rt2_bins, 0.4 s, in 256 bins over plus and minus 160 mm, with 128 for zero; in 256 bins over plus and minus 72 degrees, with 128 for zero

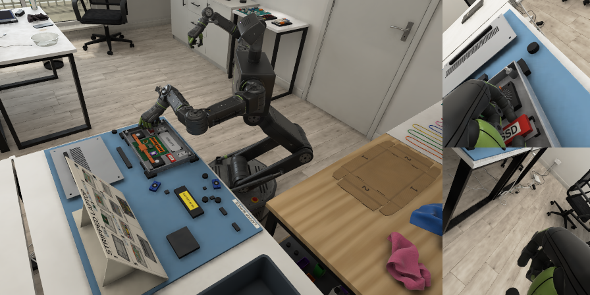R 304 -478 206, 0 0 -100, 76 64 0, 17, tips 17 24 107, 17 70 108, 7 43 74, -10 40 66, -21 39 59. L 542 166 29, 6 3 -100, -86 -50 -7, 9, tips 17 -30 107, 18 -63 108, 6 -45 63, -10 -42 56, -22 -42 51. Base. Camera 333 1417 954, -10 -76 -64, -99 7 7

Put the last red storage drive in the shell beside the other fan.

0 128 128 128 128 128 128 208 128 128 128 128 128 128 128 128 128 128 128 128 128 128 128 129 128 124 128 128 128 255 128 128 128 128 128 128 128 128 128 128 128 128 128 128 128 128 128 128
